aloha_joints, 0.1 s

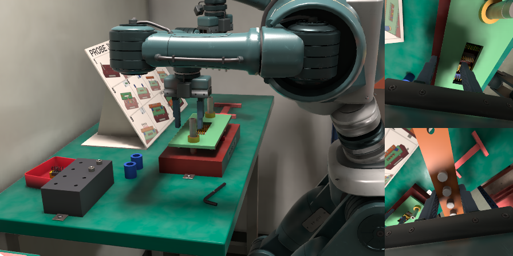R joints 89 79 -69 125 102 -106 -104, 333 -329 199, 0 0 -100, -47 -88 0, 40. L joints 92 9 -96 106 -90 85 8, 344 -41 81, 0 1 -100, -100 -2 0, 47. Torso joints 338. Base. Camera 38 1051 456, 25 -91 -32, -97 -25 -3
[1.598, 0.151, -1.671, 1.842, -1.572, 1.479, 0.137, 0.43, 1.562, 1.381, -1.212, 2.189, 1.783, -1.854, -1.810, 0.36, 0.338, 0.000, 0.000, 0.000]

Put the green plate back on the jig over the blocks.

[1.631, 0.172, -1.635, 1.849, -1.530, 1.510, 0.120, 0.40, 1.563, 1.380, -1.211, 2.189, 1.784, -1.856, -1.809, 0.27, 0.338, 0.000, 0.000, 0.000]
